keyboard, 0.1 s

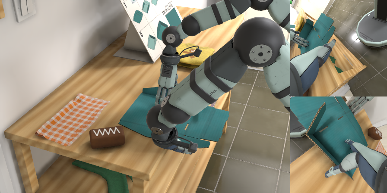R 82 677 1093, 14 92 37, -35 39 -85, 81, tips 12 -4 105, 23 120 81, 5 132 81, -15 122 82. L 58 701 743, -10 97 -23, -36 -25 -90, 24, tips 47 -88 62, 22 -120 82, 4 -128 86, -15 -122 82. Base. Camera 1502, -1 53 85, 100 2 0

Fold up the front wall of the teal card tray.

L> d3 f3 w8 x1
